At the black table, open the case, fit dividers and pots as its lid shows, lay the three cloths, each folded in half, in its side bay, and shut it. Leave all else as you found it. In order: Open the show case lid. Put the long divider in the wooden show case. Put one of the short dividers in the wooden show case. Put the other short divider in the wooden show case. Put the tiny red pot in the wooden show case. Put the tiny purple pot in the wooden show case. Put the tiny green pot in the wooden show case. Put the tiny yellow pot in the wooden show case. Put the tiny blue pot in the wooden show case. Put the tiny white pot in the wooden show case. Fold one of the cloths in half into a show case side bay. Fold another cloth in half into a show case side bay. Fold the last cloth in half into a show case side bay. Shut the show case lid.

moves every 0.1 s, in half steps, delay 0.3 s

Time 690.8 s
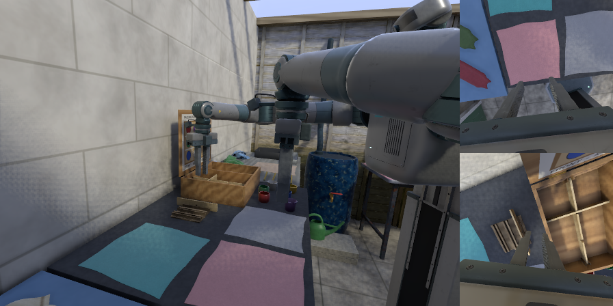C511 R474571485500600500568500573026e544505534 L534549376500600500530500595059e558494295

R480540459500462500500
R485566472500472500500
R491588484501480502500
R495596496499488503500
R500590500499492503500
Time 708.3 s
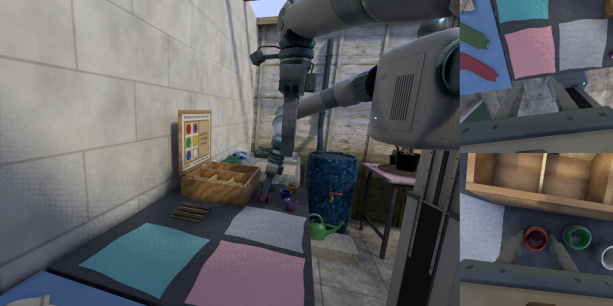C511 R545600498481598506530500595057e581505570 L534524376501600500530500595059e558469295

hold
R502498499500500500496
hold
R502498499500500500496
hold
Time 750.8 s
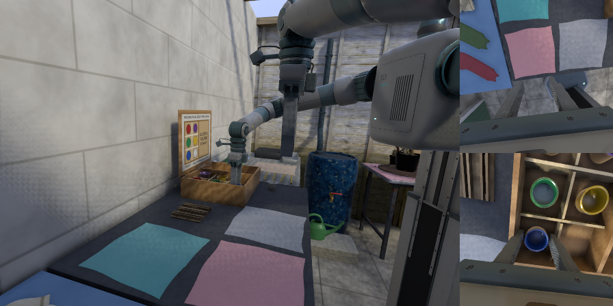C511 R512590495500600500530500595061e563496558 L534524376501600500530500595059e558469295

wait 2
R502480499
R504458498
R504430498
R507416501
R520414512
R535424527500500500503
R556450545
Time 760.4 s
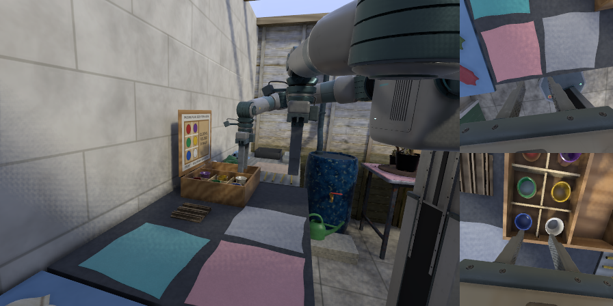C511 R519569501500600500532500595058e570486567 L546541397501600499532500595053e545479313

R506496394 L542558577
R505496392498504501497 L542558577502504499500
R503496393 L539556577
R504496395 L537554576
R504496402 L530546572
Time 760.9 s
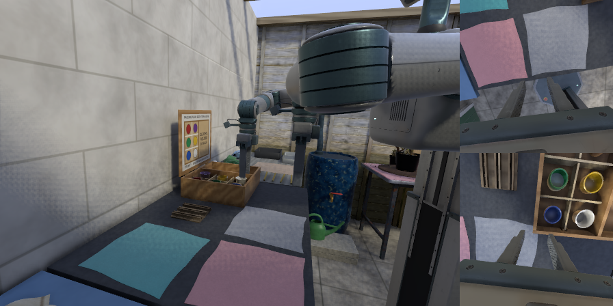C511 R520568479500600501534499594054e557487553 L554554413500600499534501594050e538489331

R505498413500500500500 L526540565
R505498429 L520532553
R504498445 L516524542501500502500
R504498466 L511514524
R502498483
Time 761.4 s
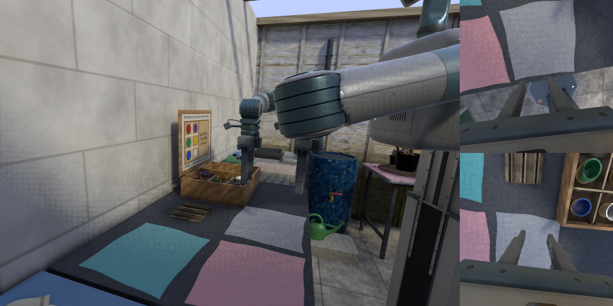C511 R520568458500600500536500593051e547490537 L561565429501600500535500594050e535499349

hold
hold
hold
R502500499 L502500499
R502506499e499504498 L502506499e501506497
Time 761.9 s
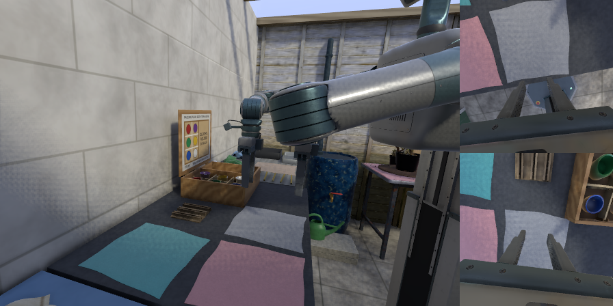C511 R521568450500600500536500593051e544490531 L563568434500600500535500594050e535502355

R502518499e499518498 L502518499e501518497
R502534499e499534498 L502536499e501534497
R502550499e500550500 L502552499e501548497
R502562499e502560499 L502562499e503558496
R502556499e500556500 L502556499e501556497
R502554499e500556500 L502554499e501556497
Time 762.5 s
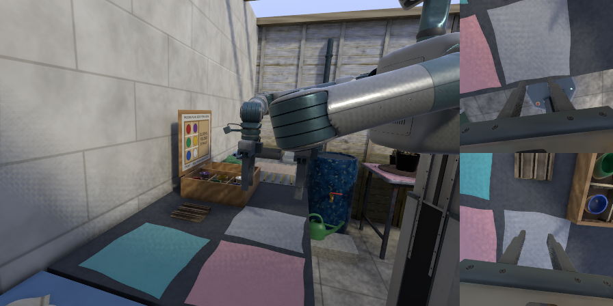C511 R521572450500600500536500593051e544493531 L563572434500600500535500594050e535504355

R504554498e500556500 L502554499e501556497
R504550500e500556500 L502550499e501554497
R502548499e500554500 L502548499e501552497
R502548499e500552500 L502548499e501550497
R502548499e499550498 L502548499e499548498
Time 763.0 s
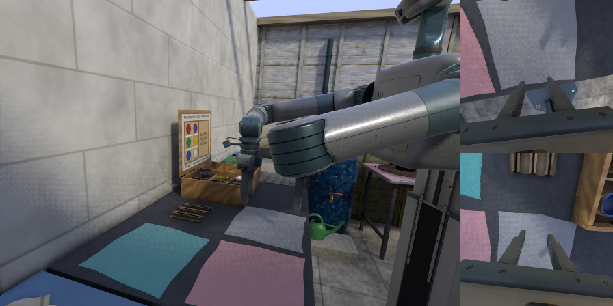C511 R520584450500600500536500593051e544504531 L563583434500600500535500594050e535516355

R502550499e499554498 L502550499e499552498
R502550499e500554500 L502550499e499554498
R502544499e500552500 L503544501e499550498
R502530499e500538500 L503530501e497536499
hold
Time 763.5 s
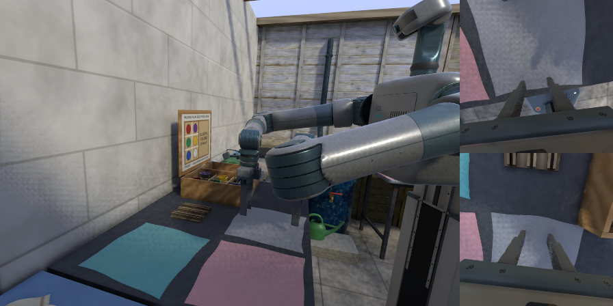C511 R521596450500600500536500593051e544515531 L563595434500600500535500594050e535527355

hold
hold
hold
R497508506500502500500 L496510502500502500500
R494516510 L493518504
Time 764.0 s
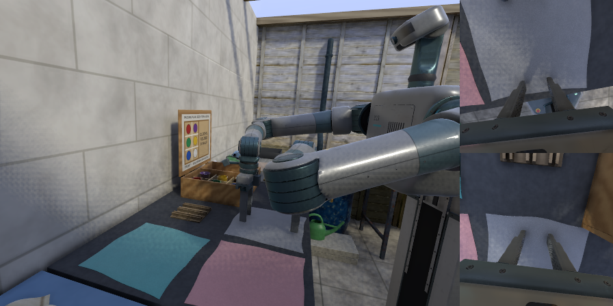C511 R521600450500600500536500593051e544522531 L563600434500600500535500593050e534534355

R495514512 L493518504
R498508505 L496510502500502500500
hold
hold
hold
R502500499
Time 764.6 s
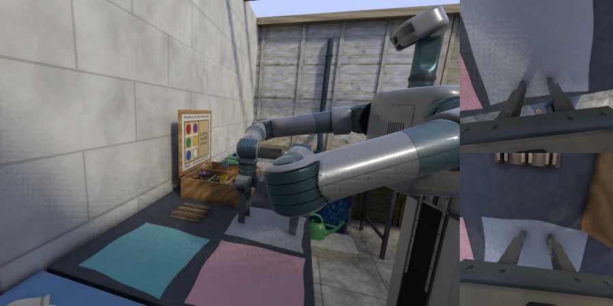C511 R520603452500600500537500593051e545523532 L562603435500600500536500593050e535535355

R502502499 L502502499
R502504499500500500497
R502506499 L502504499
R502508499
R502506499500500500509
R502506499500500500492 L502504499500500500493
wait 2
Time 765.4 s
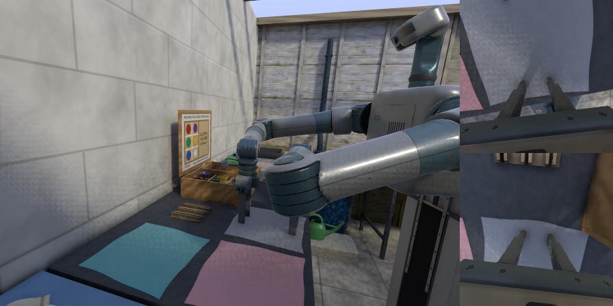C511 R520603452500600500537500593051e545524532 L562603435500600500537500593050e535535355

R502504499
R502504499499500498493 L502504499500500500493
hold
hold
hold
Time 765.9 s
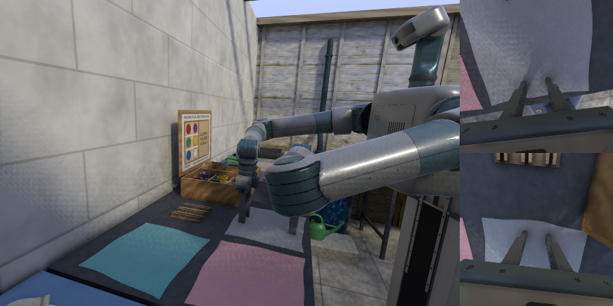C511 R520603452500600500536500593038e545524532 L562603435500600500537500593038e535535355

R502504499500500500494 L502502499500500500494
hold
L502504499
hold
R502504499500500500493 L502504499500500500493
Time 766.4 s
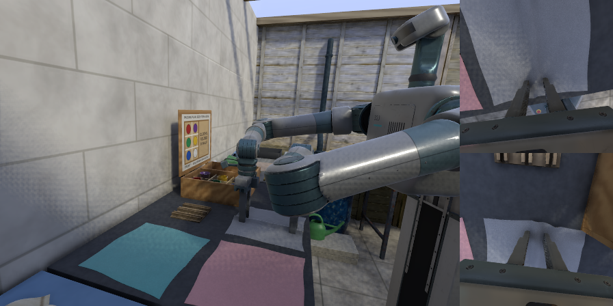C511 R520603452500600500537500593032e545524532 L562603435500600500537500593032e535535355

hold
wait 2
R503506501500500500494 L502502499500500500493
hold
R503504501 L502504499
hold
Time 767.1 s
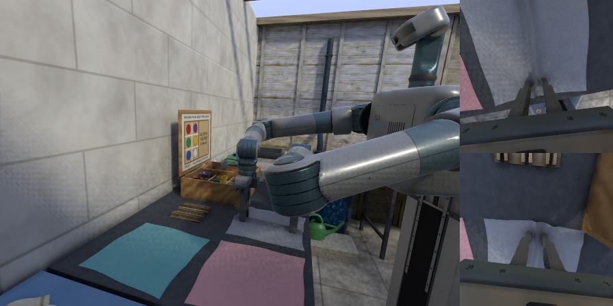C511 R520603452500600500537500593020e545524532 L562603435500600500537500593020e535535355

R502504499500500500493 L502504499501500502494
hold
hold
L502504499500500500500
R502506499500500500493 L502504499500500500493
R502504499500500500493 L502504499500500500493
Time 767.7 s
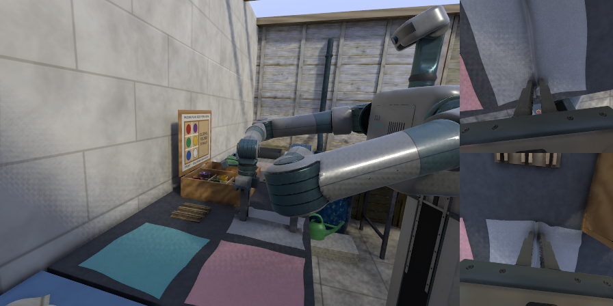C511 R520603452500600500536500593014e545524532 L561603435500600500537500593014e535535355

R503504501500500500495
hold
L502502499
hold
R503506501 L502504499
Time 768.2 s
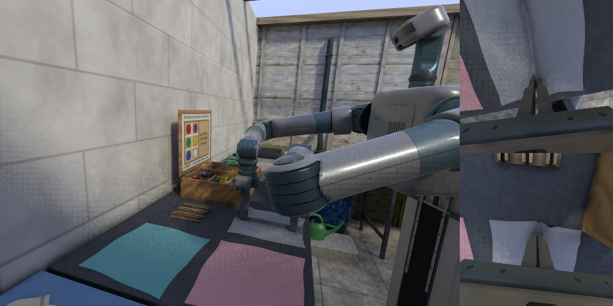C511 R519603452500600500536500593002e545524532 L561603435500600500537500593006e535535355

hold
hold
R501504502
hold
hold
hold
R503506501
hold
hold
R503504501
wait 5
R501506502
hold
R501504502
hold
hold
hold
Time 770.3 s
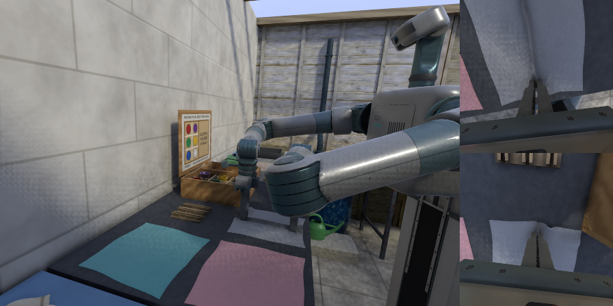C511 R519603452500600500536500593002e545524532 L561603435500600500537500593006e535535355

R503506501
hold
R503504501
hold
hold
L502502499
hold
R501506502 L502504499
hold
R501504502
hold
hold
hold
R503506501
hold
R503504501
hold
hold
hold
R501506502
hold
R501504502
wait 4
R503496501 L502494499
R503484501 L502482499
R503470501 L502468499500500500495
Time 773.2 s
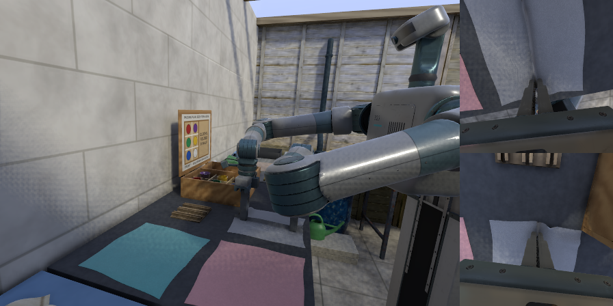C511 R519603452500600500536500593002e545524532 L561603435500600500537500593006e535535355

R503456501 L503456501
R503448501 L504450500
R502444499 L502446499
R502444499 L502444499
R502444499 L502444499
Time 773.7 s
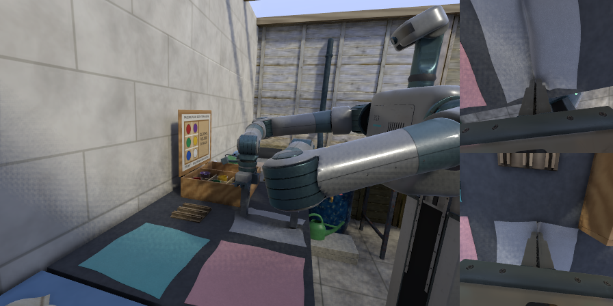C511 R520598452500600500536500593002e545522532 L561598435500600500537500593002e534532355

R502442499 L502444499
R502444499 L502444499
R502442499 L502444499
R500444500 L504444498
R502444499 L502444499
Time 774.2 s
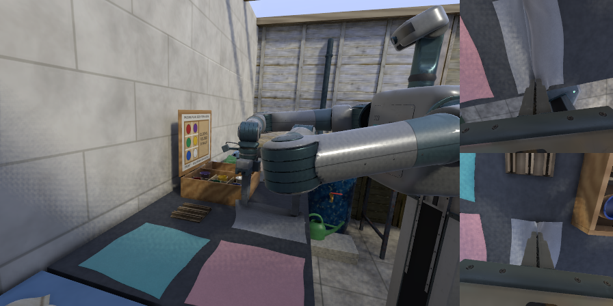C511 R520587452500600500536500593002e544515533 L561586435500600500537500593002e532525356

R502444499 L504444498
R502444499 L502444499
R502444499 L502444499
R502448499 L502448499
R502454499 L504454498
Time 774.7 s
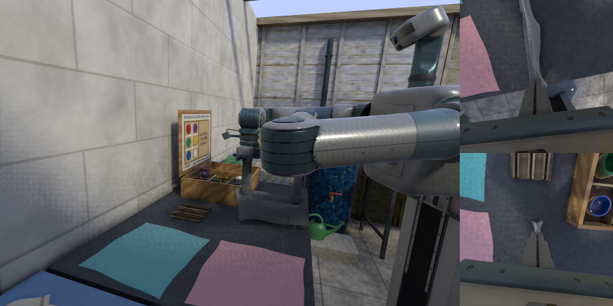C511 R520576452500600500536500593002e544509533 L561576435500600500537500593002e531517357

R502462499 L504464498
R502470499 L502472499
L502482499
R502490499
hold
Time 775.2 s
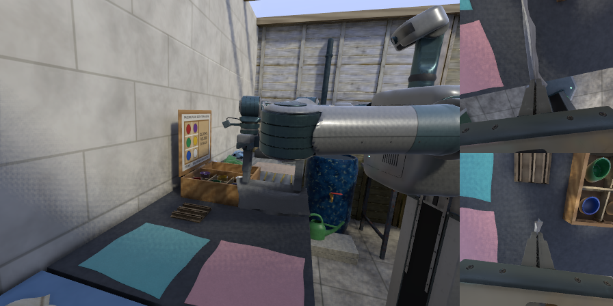C511 R519566452500600500536500593002e544503533 L561566435500600500537500593002e530509358

hold
hold
hold
hold
hold
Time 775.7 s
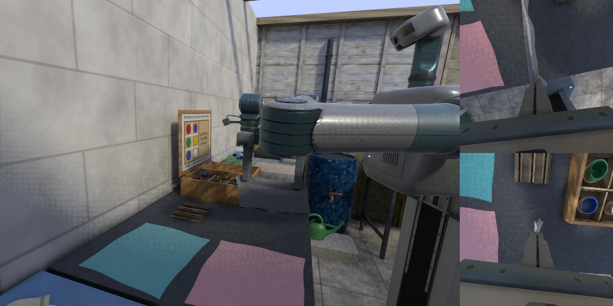C511 R519564452500600500536500593002e544502533 L561564435500600500537500593002e530508358

hold
hold
hold
hold
hold
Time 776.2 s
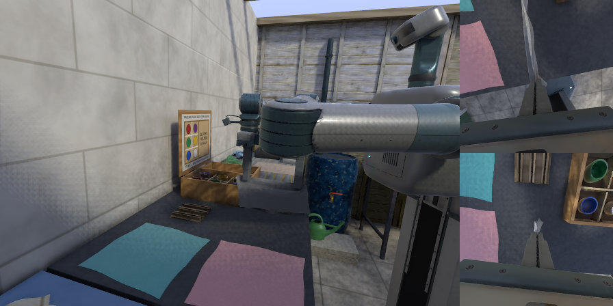C511 R519564452500600500536500593002e544502533 L561564435500600500537500593002e530508358

hold
hold
hold
hold
hold
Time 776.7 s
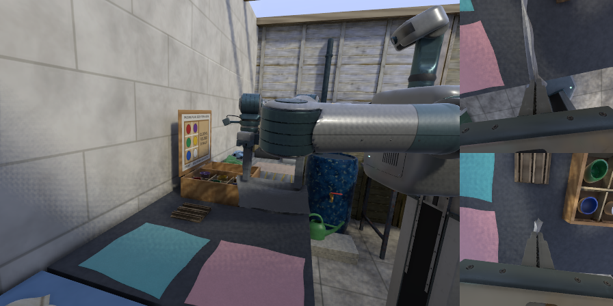C511 R519564452500600500536500593002e544502533 L561564435500600500537500593002e530508358

hold
hold
hold
hold
hold
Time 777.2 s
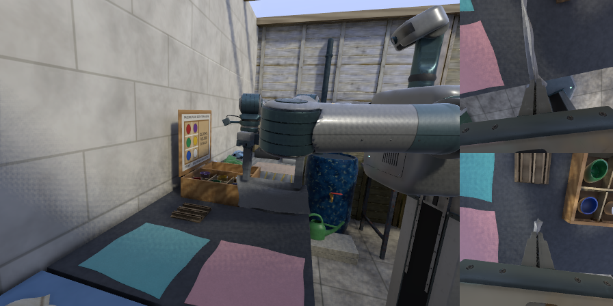C511 R519564452500600500536500593002e544502533 L561564435500600500537500593002e530508358

hold
R496482500 L498482501
R489464501 L491466505
R480444504498498501500 L482446510500498500500e501436497
R472434506 L473436513e504418498
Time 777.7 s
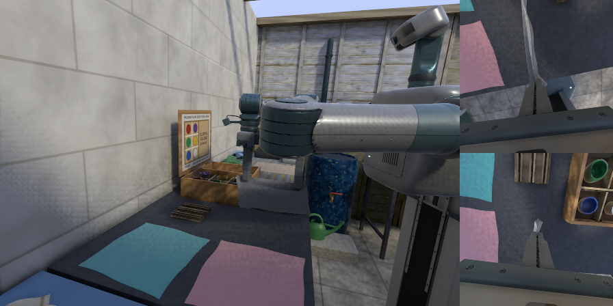C511 R519564452500600500536500593002e544502533 L561564435500600500537500593002e530508358

R454436516 L457438521501496502500e504428498
R439446522501498502500 L442448527
R426464527502496504500 L427464533502496504500
R417478531e497486490 L419478535
R413488533501496506500e498490492 L417488536502498504500
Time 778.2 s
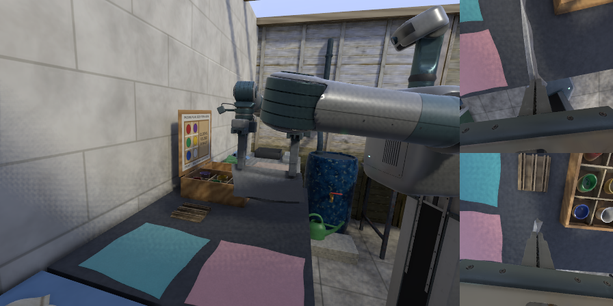C511 R514554453500600500536500593002e544496533 L557554437500600500536500593002e530496358

R414492535 L415492537500498504500
R414492535501498506500 L415492537501498506500
R414492535503498505500 L415492537501496506500
R414494535503498505500 L416494539
R413494533503498505500 L414494538503498505500
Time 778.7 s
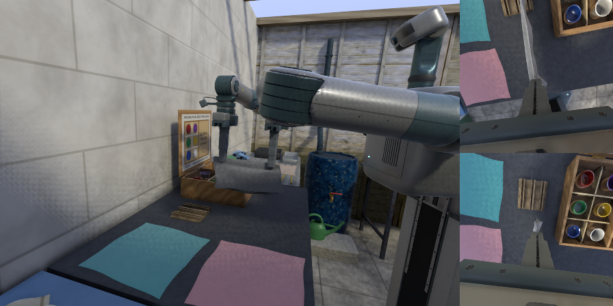C511 R495549461498600500533501594002e543493531 L538549446499600500533500594002e530494362

R413494533501498506500 L414496538503498505500
R414492535501498506500 L415494537
R421492531501498506500 L422496533501498506500
R431494528 L432494530
R443494522503498505500 L445496525502498504500
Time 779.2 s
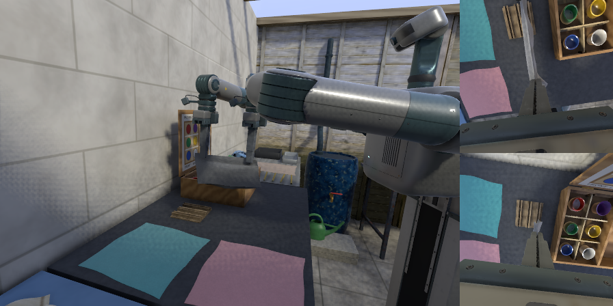C511 R479548467496600501532500595002e541492526 L521548453496600501532500595002e530493369

R457496517 L458496518502498504500
R475496509 L476498511
L489498504
hold
hold
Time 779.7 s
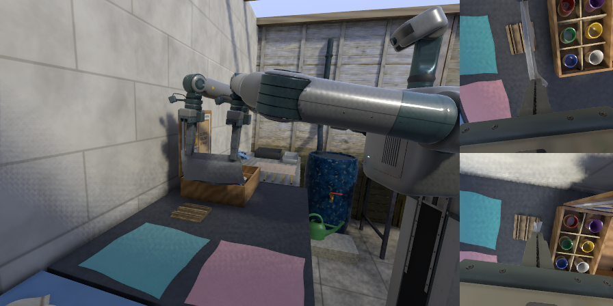C511 R464547474494600502531500595002e539492519 L507547460494600502531500595002e531492376

R502498499 L504498498
hold
hold
hold
hold
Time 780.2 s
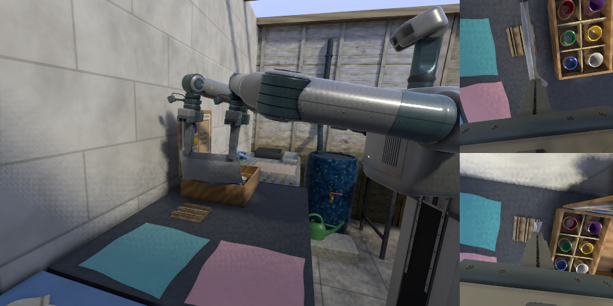C511 R463547474493600502531500595002e539492518 L505547461493600502530500595002e531492377

hold
B500499500
B498493500
B495483500
B492471500
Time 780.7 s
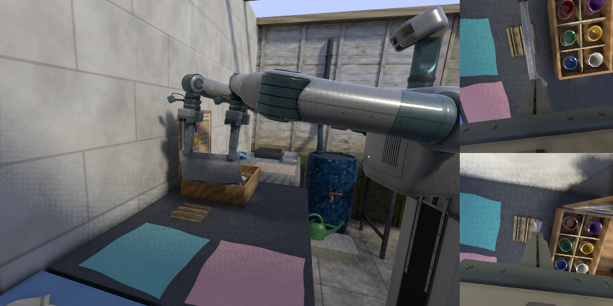C511 R462547474493600502531500595002e539492518 L506547461493600502530500595002e531492377

B489461500
B486452500
B484445500
B483441500
R502498499 B482439500
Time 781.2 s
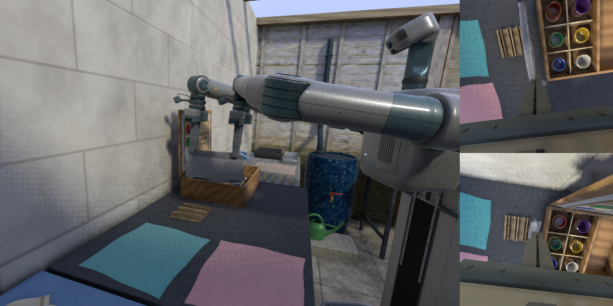C511 R467547488493600502531500595002e542492529 L510547474493600503530499595002e534492389

B482439500
B483440500
B484444500
B485450500
B488458500
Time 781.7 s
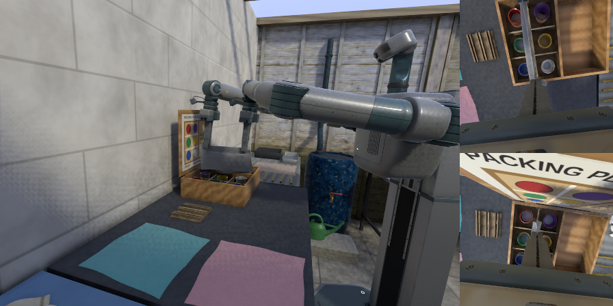C511 R478547521493600502531500595002e553492561 L521547507493600502530500595002e545492421

B491468500
L501498493 B494479500
B497490499
hold
hold
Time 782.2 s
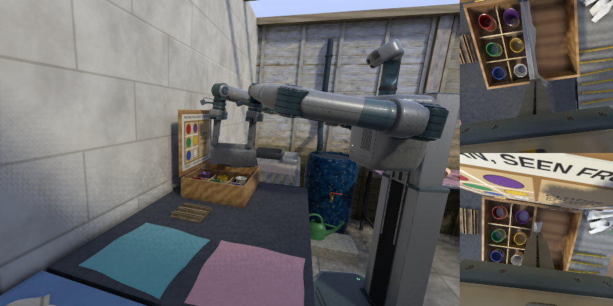C511 R485547544493600502531501595002e561492586 L528547531493600502530500595002e553492446

hold
hold
hold
hold
hold
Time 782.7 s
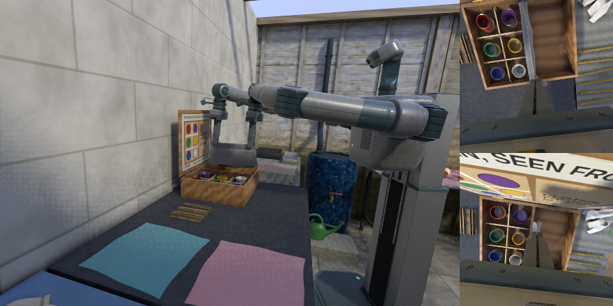C511 R485547545493600502531500595002e562492589 L528547531493600503531500595002e554492448

hold
hold
hold
hold
hold
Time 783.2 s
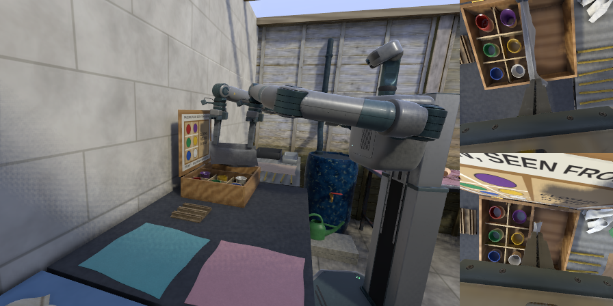C511 R486547545493600502531500595002e562492589 L529547532493600502531500595002e554492449

hold
hold
hold
hold
hold
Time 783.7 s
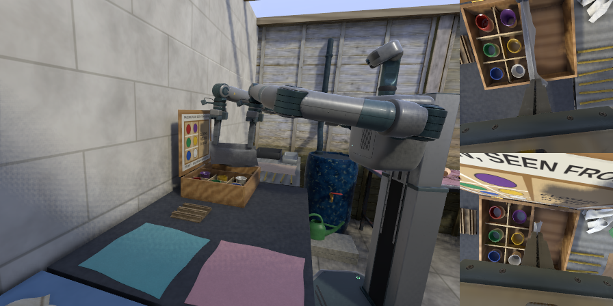C511 R486547545493600502531500595002e562492589 L529547532493600502531500595002e554492449

hold
hold
hold
hold
hold
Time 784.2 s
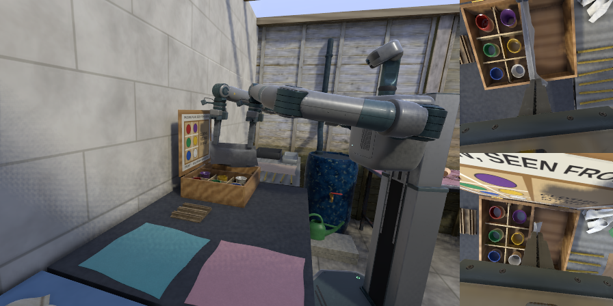C511 R486547545493600502531500595002e562492589 L529547532493600502531500595002e554492449

hold
hold
hold
hold
hold
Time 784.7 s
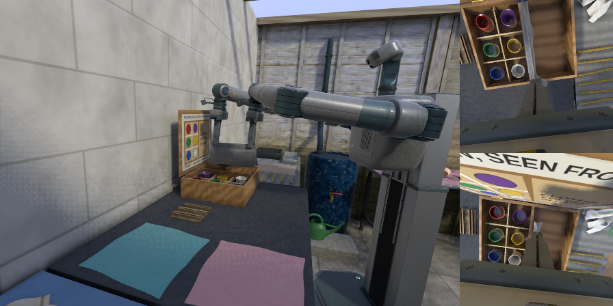C511 R486547545493600502531500595002e562492589 L529547532493600502531500595002e554492449

hold
hold
hold
hold
hold
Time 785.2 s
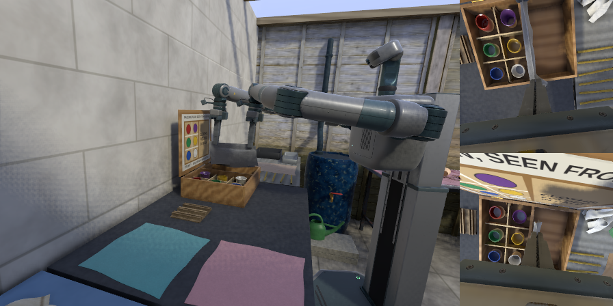C511 R486547545493600502531500595002e562492589 L529547532493600502531500595002e554492449

hold
hold
hold
hold
hold
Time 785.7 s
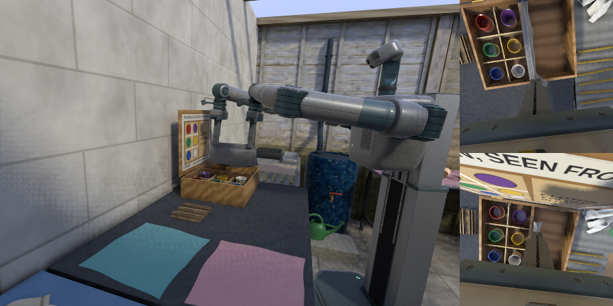C511 R486547545493600502531500595002e562492589 L529547532493600502531500595002e554492449

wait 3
L502498499
R496500502 L496500502
R492502507 L491504505
R483508511 L483508511
R478510514 L478512514
R476516515501498502500 L476516515
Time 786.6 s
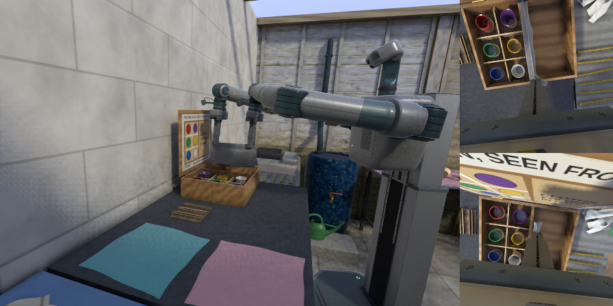C511 R485547546493600502531500595002e562492589 L528547532493600502531500595002e554492449

R477520512 L480522513500498500500
R484526509 L486528508
R492532502 L492532502
R497536499 L497536499
R501538497 L501538497
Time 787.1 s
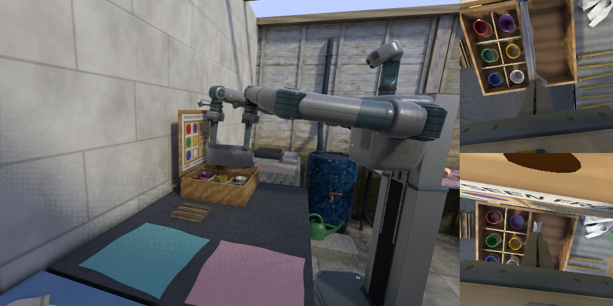C511 R481550548493600502530500595002e561493586 L524550535494600502531500595002e554494453

R503538496 L503538496
R503538496500500500500 L503538496
R503538496 L503538496
R504538498 L503538496
R503538501 L503538501
